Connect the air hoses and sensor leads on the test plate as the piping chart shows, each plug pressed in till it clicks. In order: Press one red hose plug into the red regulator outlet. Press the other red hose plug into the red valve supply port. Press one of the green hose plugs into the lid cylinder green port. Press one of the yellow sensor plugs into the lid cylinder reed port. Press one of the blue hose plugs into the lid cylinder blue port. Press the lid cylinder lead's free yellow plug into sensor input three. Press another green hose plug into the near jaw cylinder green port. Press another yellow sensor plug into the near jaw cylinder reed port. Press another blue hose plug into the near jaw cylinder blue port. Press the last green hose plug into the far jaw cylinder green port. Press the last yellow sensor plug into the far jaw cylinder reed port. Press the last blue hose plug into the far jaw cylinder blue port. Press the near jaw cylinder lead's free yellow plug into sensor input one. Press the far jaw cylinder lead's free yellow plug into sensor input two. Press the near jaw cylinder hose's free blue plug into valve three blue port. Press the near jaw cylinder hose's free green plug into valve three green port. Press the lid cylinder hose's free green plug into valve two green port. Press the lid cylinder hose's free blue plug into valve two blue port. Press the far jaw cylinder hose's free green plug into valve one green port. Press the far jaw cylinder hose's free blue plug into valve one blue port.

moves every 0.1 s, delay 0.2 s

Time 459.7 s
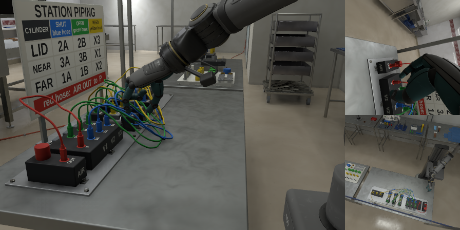C518 R484544399480591536405490472018t512518604i513561605m506536562e571479341

R543488453489512496500e525545438
R541488455489511496500e519551444
R535490462491509497500e515546457
R526493471493506498500e511536472
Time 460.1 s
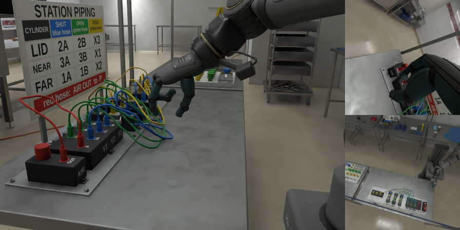C518 R499540382487596526401490487018t512518604i513561605m506536562e578492314

R515496484495504498500e508519487
hold
hold
hold
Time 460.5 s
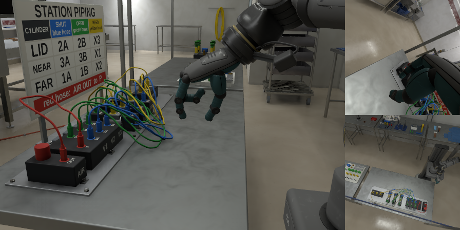C518 R510537371491598519400491497018t512518604i513561605m506536562e583506302

hold
hold
R499500502
R498500502
hold
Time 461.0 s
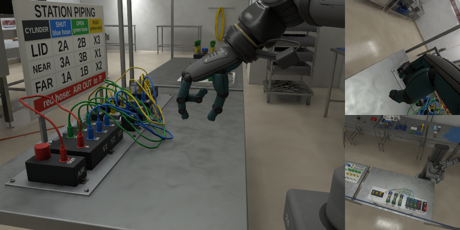C518 R510537371492598518400492498018t512518604i513561605m506536562e583506302

hold
hold
hold
hold
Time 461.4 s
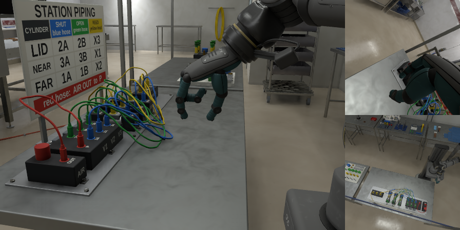C518 R510537371492598518400492498018t512518604i513561605m506536562e582505302

hold
hold
hold
hold
